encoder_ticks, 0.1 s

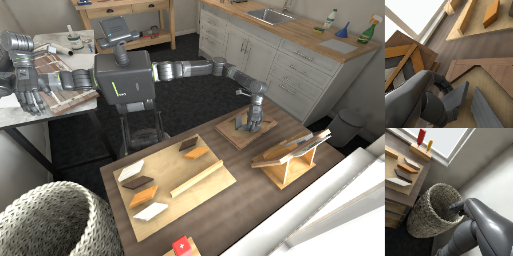R joints 144 75 -71 126 -74 109 -126, 327 -301 315, 0 0 -100, 100 0 0, 96, tips 15 -12 123, 21 106 124, 4 106 125, -13 107 122, -28 104 102. L joints 128 95 -113 75 113 -65 -48, 432 620 49, 0 1 -100, -92 39 0, 33, tips 15 -23 124, 24 -71 125, 7 -71 125, -10 -43 56, -22 -41 51. Torso joints 157. Base. Camera 1029 107 794, -65 20 -73, 26 96 3
3688,2904,1245,3484,1211,3287,614,96,15,-12,123,21,106,124,4,106,125,-13,107,122,-28,104,102,3504,3127,761,2898,3337,1303,1503,33,15,-23,124,24,-71,125,7,-71,125,-10,-43,56,-22,-41,51,157,0,0,2048

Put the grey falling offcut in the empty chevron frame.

3688,2904,1245,3484,1211,3287,614,96,15,-12,123,21,106,124,4,106,125,-13,107,122,-28,104,102,3504,3127,761,2897,3337,1303,1503,18,16,-38,120,23,-63,123,6,-63,123,-10,-43,56,-22,-41,51,157,0,0,2048
